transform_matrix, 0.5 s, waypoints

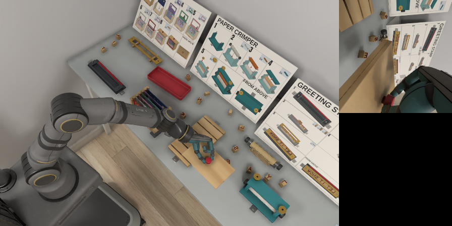R 441 -393 159, -37 -68 -63, 88 -48 0, 9, tips 13 24 104, 13 54 106, 6 38 52. Base. Camera 55 -513 1079, 42 32 -85, 61 -79 1
matrix: 0.300 0.879 -0.371 0.441 0.551 -0.477 -0.685 -0.393 -0.779 0.001 -0.627 0.159; gripper: 0.009; thumb: 0.013 0.024 0.104; index: 0.013 0.054 0.106; middle: 0.006 0.038 0.052
base: 0.000 0.000 0.000

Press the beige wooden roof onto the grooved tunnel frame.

matrix: 0.308 0.873 -0.379 0.490 0.546 -0.488 -0.681 -0.192 -0.779 0.003 -0.627 0.159; gripper: 0.000; thumb: 0.014 0.032 0.102; index: 0.014 0.046 0.104
